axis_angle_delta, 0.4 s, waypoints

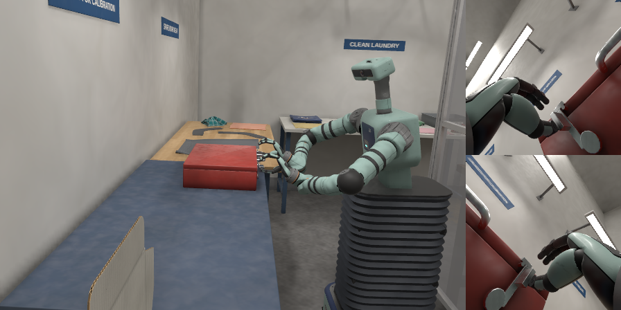R 590 -141 101, 99 -9 -11, 11 -1 99, 32, tips 12 17 105, 18 62 105, 3 62 105. L 596 164 99, 99 5 -10, -10 0 -99, 31, tips 13 -17 104, 18 -61 105, 3 -61 105. Base. Camera 696 1849 528, 1 -97 -23, -100 -2 4

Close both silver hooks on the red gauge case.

right position: 0.0 0.1 0.1; gripper: 3.2; thumb: 0.2 0.0 0.0
left position: -0.1 -0.1 0.0; rotation: -0.92 0.01 -0.40 0.1; gripper: 3.1; thumb: 0.2 0.0 0.1; index: 0.0 0.0 0.0; middle: 0.0 0.0 0.0
base: 0.0 0.0 0.0
